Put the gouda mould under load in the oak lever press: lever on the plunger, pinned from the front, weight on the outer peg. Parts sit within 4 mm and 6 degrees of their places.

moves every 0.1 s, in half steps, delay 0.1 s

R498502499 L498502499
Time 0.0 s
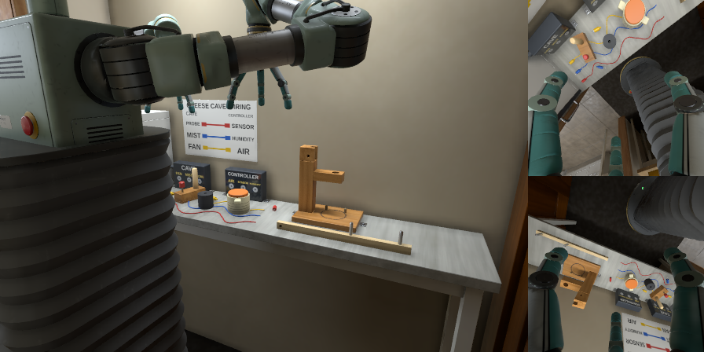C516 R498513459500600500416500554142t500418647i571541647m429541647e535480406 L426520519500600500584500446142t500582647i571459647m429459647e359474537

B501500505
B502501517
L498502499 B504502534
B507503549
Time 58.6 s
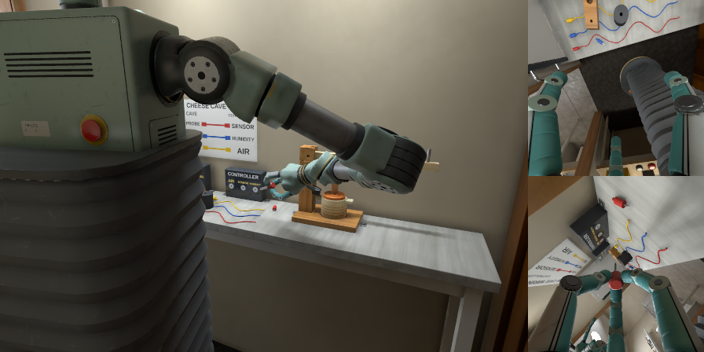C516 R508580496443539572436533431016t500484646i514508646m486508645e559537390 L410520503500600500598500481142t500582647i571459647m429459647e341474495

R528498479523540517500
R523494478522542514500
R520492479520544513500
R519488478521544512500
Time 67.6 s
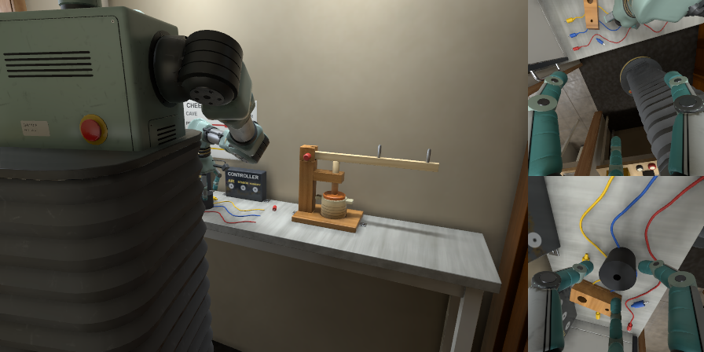C516 R444599536496598520424510436073t500455647i539522647m461522647e490542469 L410520504500600500598500481142t500582647i571459647m429459647e341474495

R502524496
hold
hold
hold
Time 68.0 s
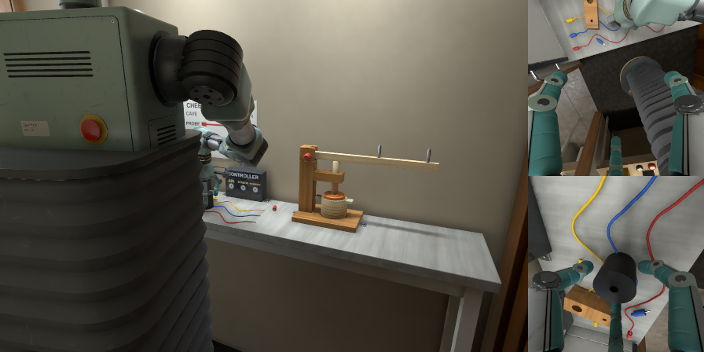C516 R445604536496598521424510436073t500455647i539522647m461522647e489544467 L410520504500600500598500481142t500582647i571459647m429459647e341474495

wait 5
Rt500509500i492496500m508496500
Rt500512500i489494500m511494500
Rt500512500i489494500m511494500
R502500496t500513500i489493500m511493500
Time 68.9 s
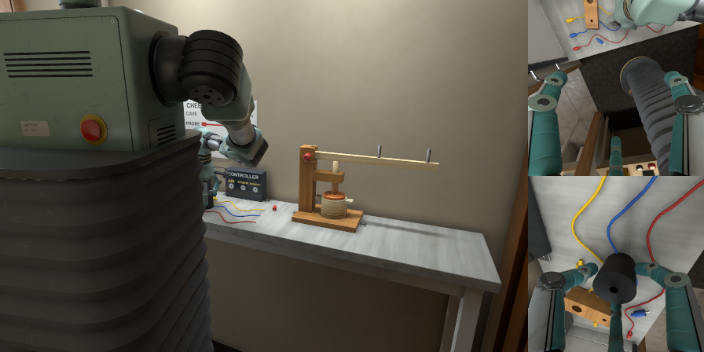C516 R445604536496598521424510436057t500464647i532519647m468518647e489544467 L410520504500600500598500481142t500582647i571459647m429459647e341474495

Rt500501500i498498499m505497500
Rt500511496i486491494m513492495
Rt500521491i473484486m526485486
Rt500529487i465479480m534481479
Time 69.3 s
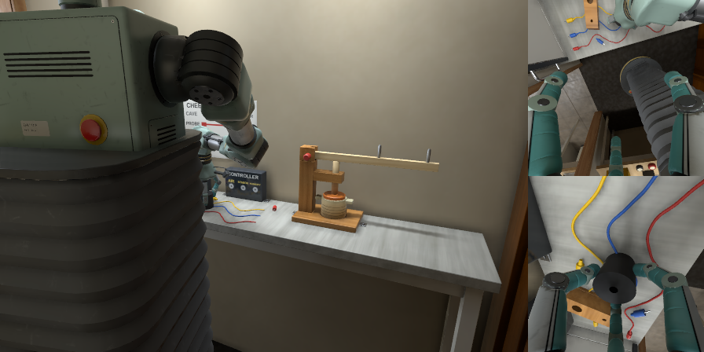C516 R445604536496598521424510436052t500466647i530518647m471516647e489544467 L410520504500600500598500481142t500582647i571459647m429459647e341474495

R501488498
R502466496500500500500m533482481
R505440498
R516420500t500527488m532481481
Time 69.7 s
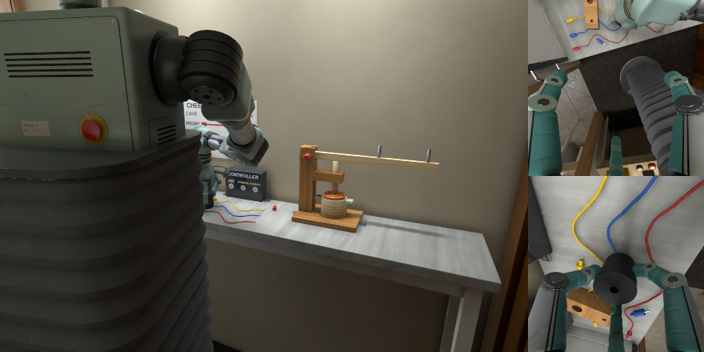C516 R445602536496598520424510436050t500467646i530517647m473517647e489544467 L410520504500600500598500481142t500582647i571459647m429459647e341474495

R535402499500502500500
R558394498
R580388496
R595392493499504502500
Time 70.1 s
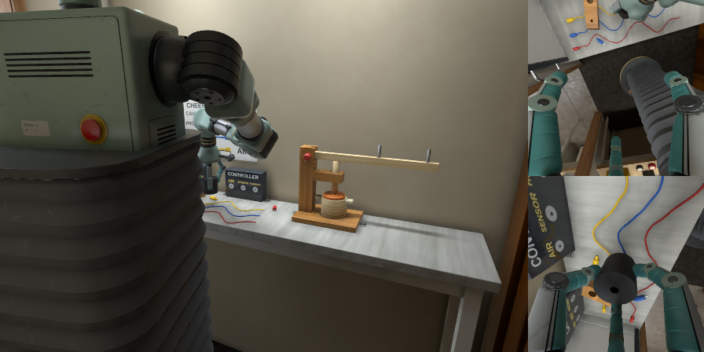C516 R451587536496598520423510437050t500468646i530517647m473517647e496539469 L409520504500600500598500481142t500582647i571459647m429459647e341474495

R602396489
R606402485500506500500
R607406483500506500500
R611408481500506500500e579452481
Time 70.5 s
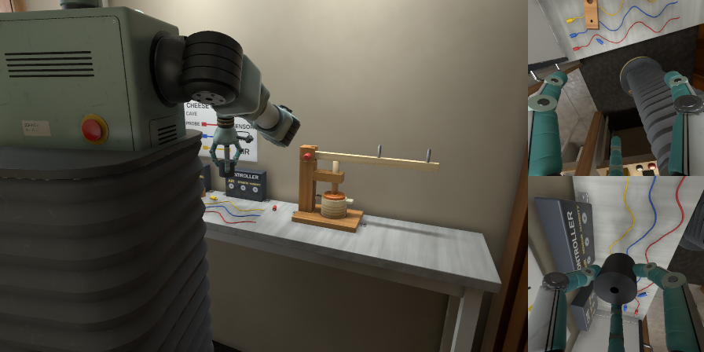C516 R469570535496598520422510439050t500468646i530517647m473517647e511530469 L410520504500600500598500481142t500582647i571459647m429459647e341474495

R612410479500506500500e576450478
R614414475500508500500e576448473
R615414474500508500500e578440470
R614416471500508500500i465481481m531479481e573442467
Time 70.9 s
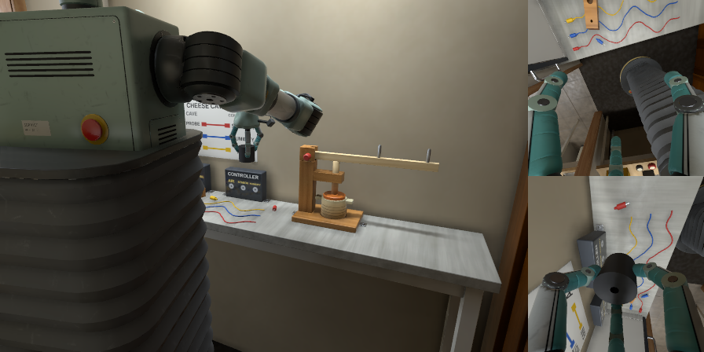C516 R488556531497598521419510442050t500468646i530517647m473517647e525522464 L410520504500600500598500481142t500582647i571459647m429459647e341474495

R613418468500508500500e570440463
R614422467500508500500
R616426463500510500500
R617430461500510500500
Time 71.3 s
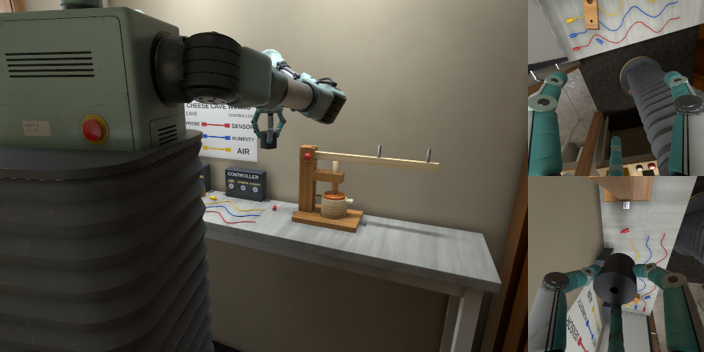C516 R507543526498598521416510446050t500468646i530518647m472516647e538513457 L410520504500600500598500481142t500582647i571459647m429459647e341474495

R619434458500510500500
R621442454500510500500
R622450452501510498500
R623456451501512498500
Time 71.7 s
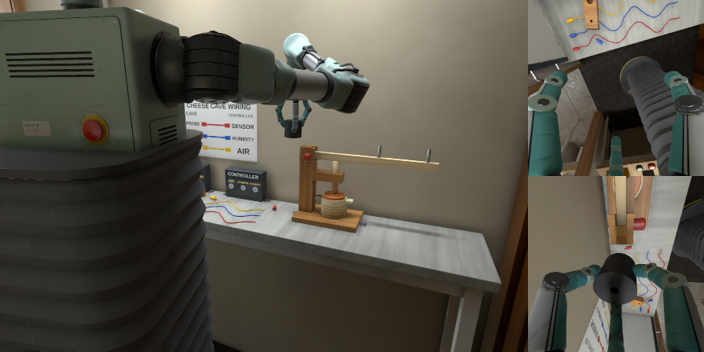C516 R528533519499598521413510451050t500468646i530518647m472516647e549505447 L410520504500600500598500481142t500582647i571459647m429459647e341474495

R624464449500512500500
R625470445500512500500e534484450
R626474444498512499500e529490452
R625478443499512497500
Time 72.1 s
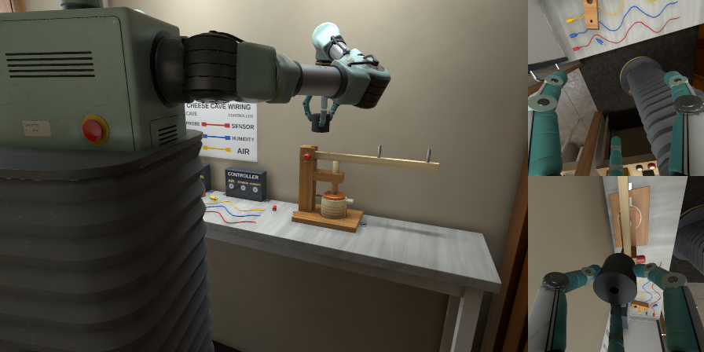C516 R550528511501598521410510457050t500468646i530518647m472516647e557501437 L410520504500600500598500481142t500582647i571459647m429459647e341474495

R623482442501512498500
R623484442501512498500
R623488442500512500500
R623490442500512500500
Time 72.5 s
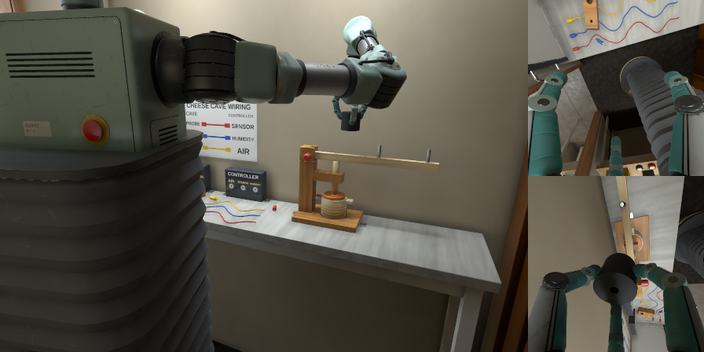C516 R572526502502598521407510464050t500468646i530518647m472516647e561501427 L410520504500600500598500481142t500582647i571459647m429459647e341474495

R622492439501512498500
R621496436501514498500
R619502433499514497500
R618506430499514497500
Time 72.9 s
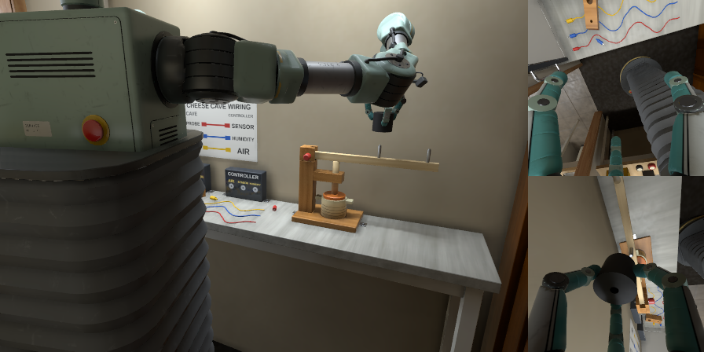C516 R594526492503598521405510471050t500468646i530518647m472516647e563499422 L410520504500600500598500481142t500582647i571459647m429459647e341474495

R609510430499514497500
R597514430501512498500
R578514436501510498500
R558512448501508498500
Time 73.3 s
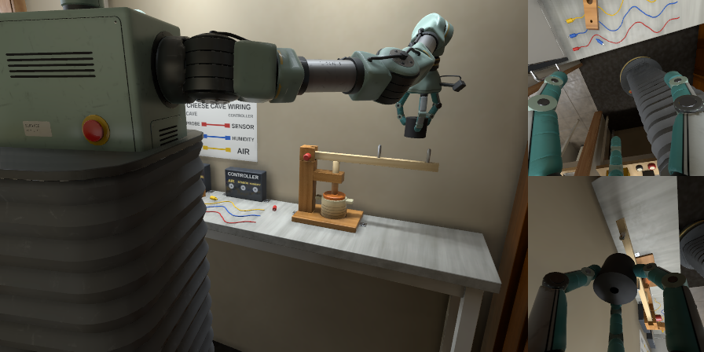C516 R613529480505598520403509478050t500468646i529518647m472516647e564497420 L410520504500600500598500481142t500582647i571459647m429459647e341474495

R535506465499506497500
R515500481i466479481m532481481
hold
hold
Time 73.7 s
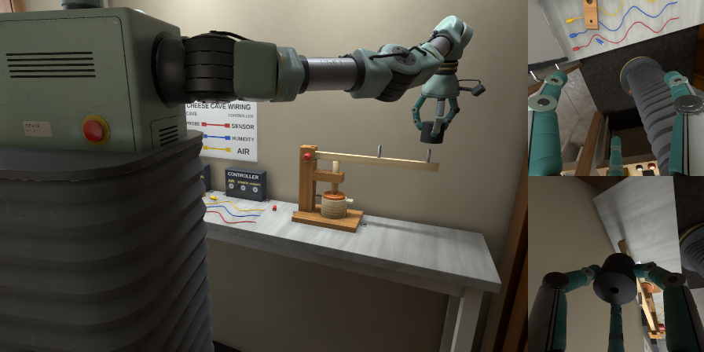C516 R620531474506598519402510481050t500468646i530517647m472517647e564496420 L410520503500600500598500481142t500582647i571459647m429459647e341474495

hold
hold
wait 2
R491494495
R487492495
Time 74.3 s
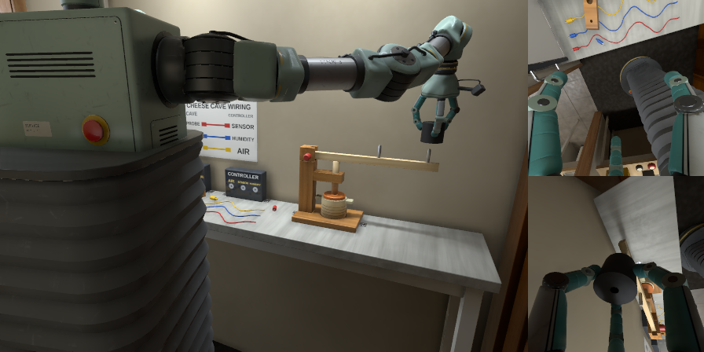C516 R620531474507598519402510481050t500468646i530517647m473517647e564496420 L410520503500600500598500481142t500582647i571459647m429459647e341474495

hold
hold
hold
hold
R494504494499500502500
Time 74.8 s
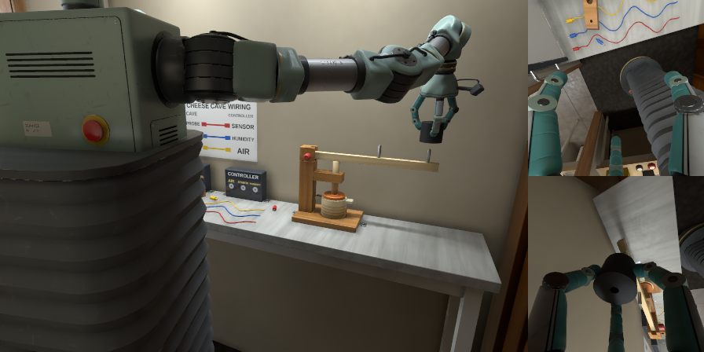C516 R619531474507598519402510481050t500468646i530517647m473517647e565497419 L410520503500600500598500481142t500582647i571459647m429459647e341474495

R492516493498500504500
R493524492
R492524493
R494522494
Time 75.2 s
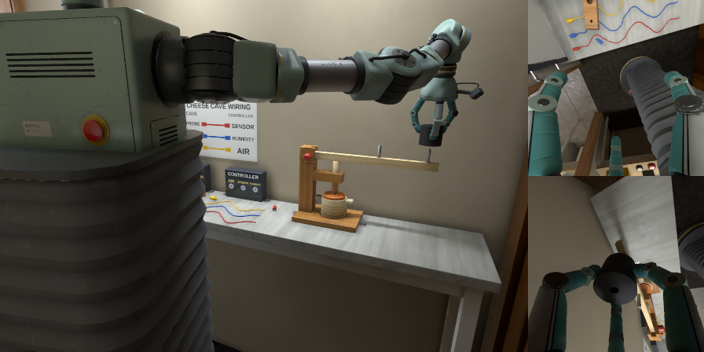C516 R619534474505598518402509481050t500468646i530517647m473517647e565498419 L410520504500600500598500481142t500582647i571459647m429459647e341474495

R495522497500500500500
R496526500i465481481m531479481
R496528503
R496530503
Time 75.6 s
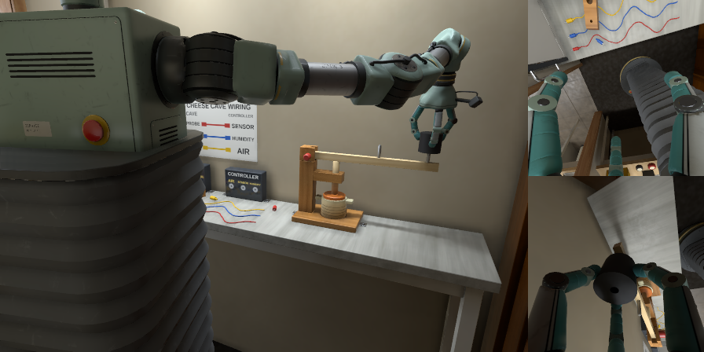C516 R619539474505598518402508481050t500468646i530517647m473517647e565500418 L410520503500600500598500481142t500582647i571459647m429459647e341474495

R496526500
R495516497
hold
hold
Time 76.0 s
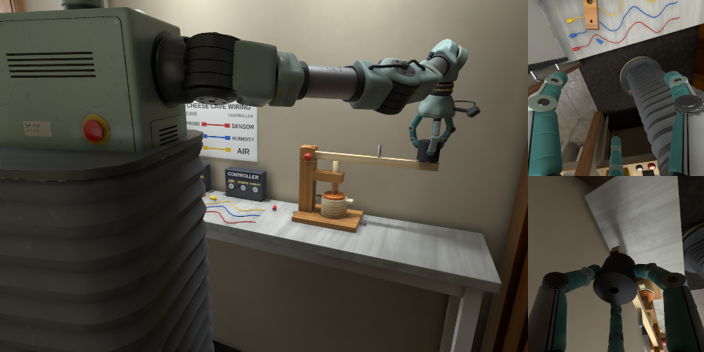C516 R619545475505598518402508481050t500468646i530518647m472516647e565503418 L410520504500600500598500481142t500582647i571459647m429459647e341474495

hold
R496500495
R496506495499500497500
R496506495
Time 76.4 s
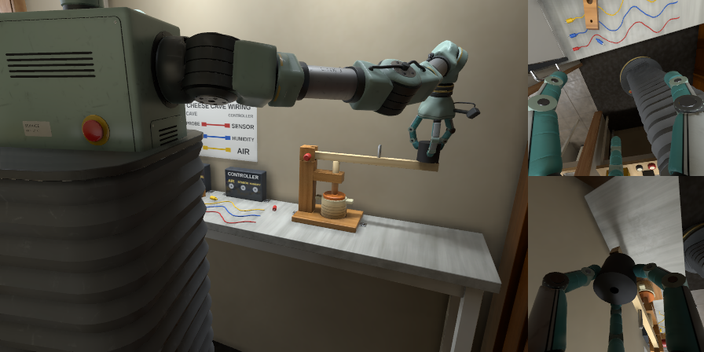C516 R619545475505598518402508481050t500468646i530518647m472516647e565503418 L410520503500600500598500481142t500582647i571459647m429459647e341474495

hold
hold
hold
hold
R496504498t500514496i482489493m518489493
